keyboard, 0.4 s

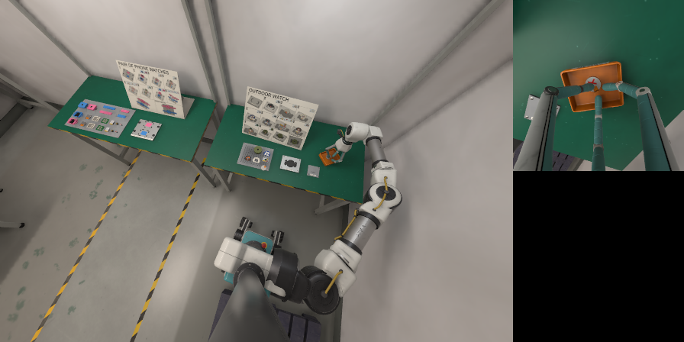R 477 993 476, 0 100 0, 95 0 -32, 20, tips 0 -17 200, 14 8 199, -14 8 200. Camera 1764, -1 93 36, 100 1 0

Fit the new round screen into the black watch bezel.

> a20 r31 s4 q5 z5 thumb 0 -3 0 index 3 3 1 middle -3 2 0
